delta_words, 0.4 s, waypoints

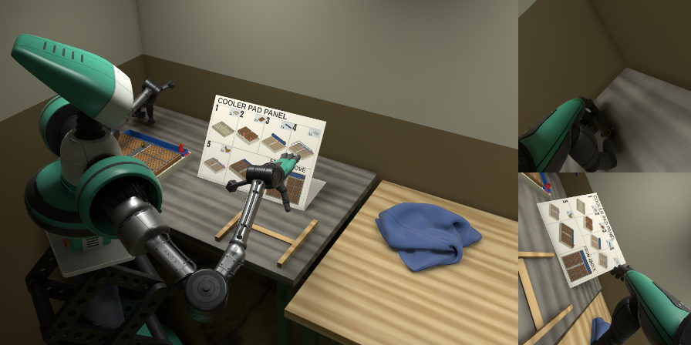R 78 892 1250, 44 86 24, 3 -28 96, 96, tips 15 -33 109, 21 127 110, 4 128 111, -12 128 107, -30 122 87. L -481 1085 2008, 0 100 1, 71 1 -71, 20, tips 16 -22 106, 17 -72 107, 7 -43 74, -10 -40 66, -21 -39 60. Base. Camera 1923, 0 56 83, 100 1 0

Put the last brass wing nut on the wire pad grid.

R near 1 tipaway 0t500499499i500501499m500500500r500500500l500501499 L down 21 away 1 tipaway 0 open 1t500500500i500500500m500500500r500500500l500500500 B500501500
